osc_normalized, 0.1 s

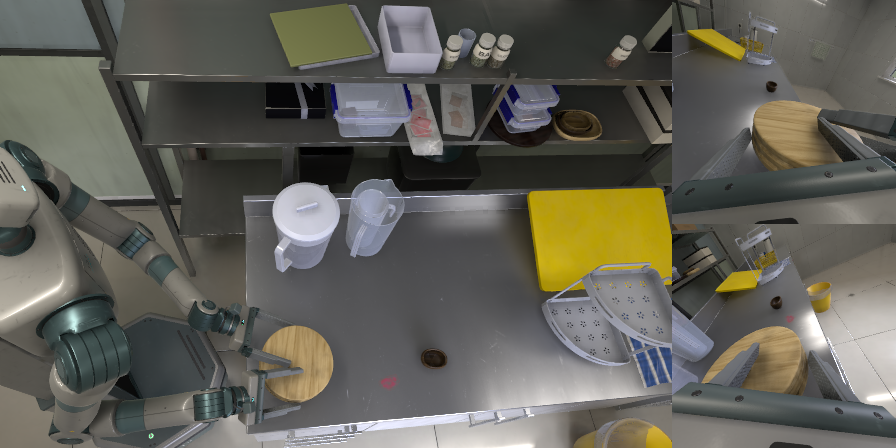R 405 -445 146, 83 -27 -49, -52 -70 -49, 90. L 452 -324 144, 65 -68 -35, -56 -73 39, 123. Camera 249 -605 1523, 35 34 -87, 82 -56 11

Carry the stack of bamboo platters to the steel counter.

[0.001, 0.000, -0.057, 0.000, 0.000, 0.000, -0.35, -0.001, 0.000, -0.055, 0.000, 0.000, 0.000, -0.84]
